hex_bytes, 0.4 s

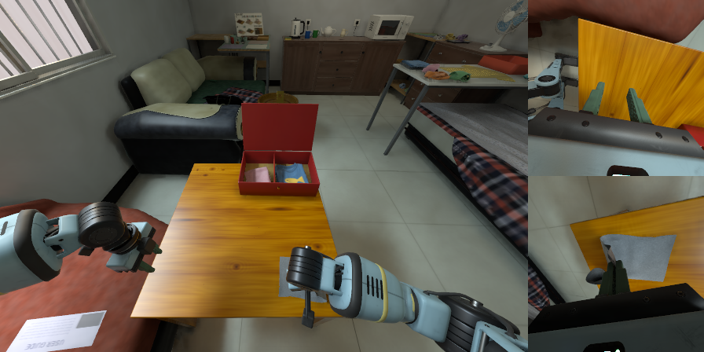R 148 604 145, 29 95 9, -95 30 -3, 2. L -325 540 191, 7 100 0, 1 0 100, 41. Base. Head 0 45. Camera 1233, 0 71 71, 100 0 0

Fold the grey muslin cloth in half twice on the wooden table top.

8068CC8149C58127D3F93800800800800800800A17800800800800800
